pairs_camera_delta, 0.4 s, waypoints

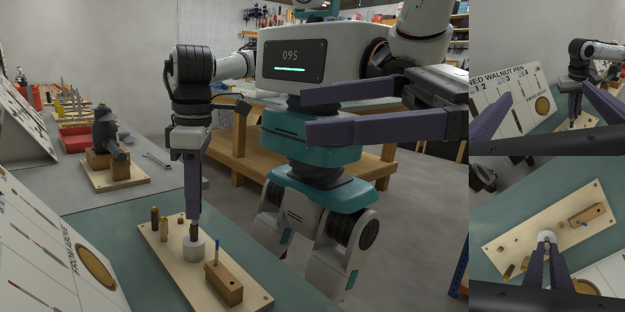R -76 101 543, -4 95 32, -6 31 -95, 11. L 94 -53 347, -97 8 22, 17 -44 88, 128. Base. Camera 385, 4 -95 -32

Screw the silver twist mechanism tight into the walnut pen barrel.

R: position x=+0 y=+0 z=+0 rotation rx=-1.5 ry=+48.2 rz=+15.9 grip=-3 | L: position x=+0 y=+0 z=+0 | base forward=+0 left=+0 turn_left=+0.0
